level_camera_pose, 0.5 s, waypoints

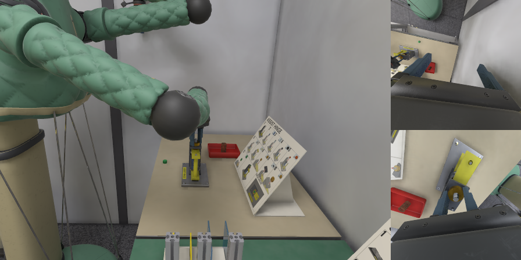R 17 435 1073, 0 100 0, -75 0 -66, 33. L -315 -38 1564, 0 100 0, -2 0 100, 110. Base. Camera 602, 1 33 94, 100 -3 0
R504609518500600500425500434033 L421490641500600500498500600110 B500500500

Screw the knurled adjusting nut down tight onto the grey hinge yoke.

R504609518500600500423500436053 L421491641500600500498500600110
